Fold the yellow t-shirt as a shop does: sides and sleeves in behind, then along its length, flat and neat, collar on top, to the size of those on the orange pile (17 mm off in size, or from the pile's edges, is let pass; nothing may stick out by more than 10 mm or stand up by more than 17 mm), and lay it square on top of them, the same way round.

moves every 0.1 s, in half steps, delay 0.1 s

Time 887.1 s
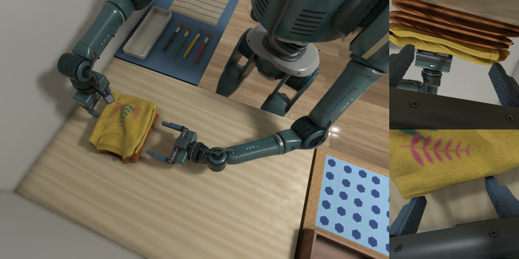C567 R422660337492600503465500406079e458600403 L472656306408514537463500407100e594644308

R510500499
R507500499499500499500
R507500499
R506500500
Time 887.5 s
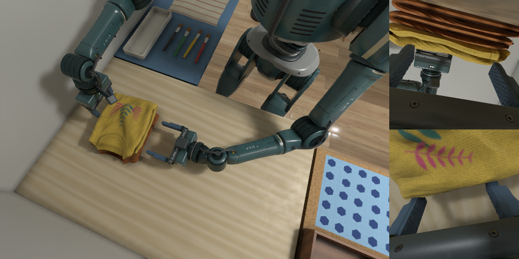C567 R424660336492600503465500406079e458600404 L472656306408514537463500407100e594644308

hold
R501500499
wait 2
R500500500
R499500501
R486498506 L503498500501500499500
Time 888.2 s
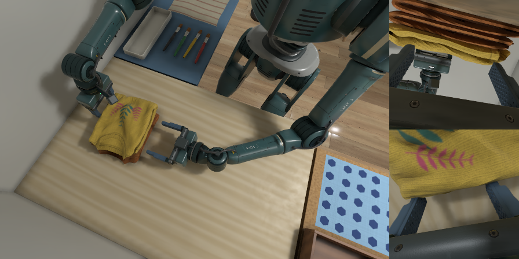C567 R424660336492600503465500406079e458600404 L472656306408514537463500407100e594644308

R474496511500500500503 L508498500
R480486508497500497500 L513496499
R494474503494498494507 L514496500500498497500
R506456500490496493500 L513494499499498496500
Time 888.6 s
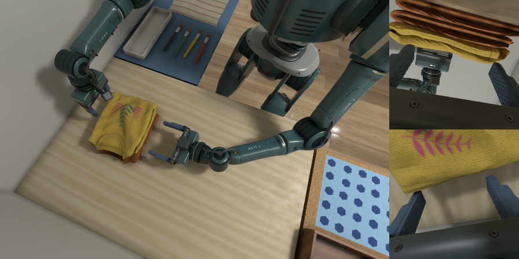C567 R421658338494600501465499406086e458599404 L473656306408514536463501407100e596644307

R514440500487496490503 L514494497
R518434499487496490500 L513494499497498497500
R520436497487496490504 L511496497
R523440497486496486500 L510496499500498497500
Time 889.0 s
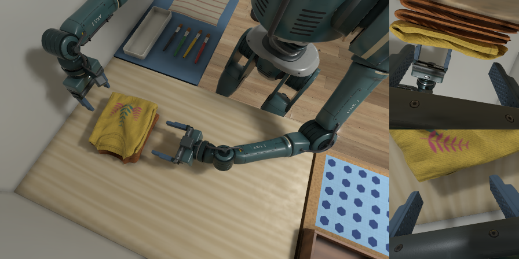C567 R424646338500600492468493406093e456596409 L476655306408517535465500406100e600644305

R524444496485494484503 L511498497
R528448494486492483500 L510496499
R530448493486494483503 L508496497499500499500
R533448490485494482500 L508496500
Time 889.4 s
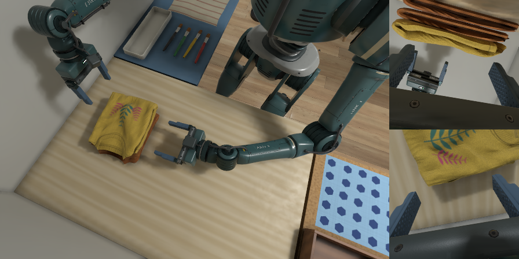C567 R429634337512598482471486405100e455593413 L478654305408518534465501406100e602644303

R534450489485494482504 L508496500499500499500
R538450487485494482500 L508498500
R540450486483494483503 L508496497
R541452487485494484500 L508498497500498497500
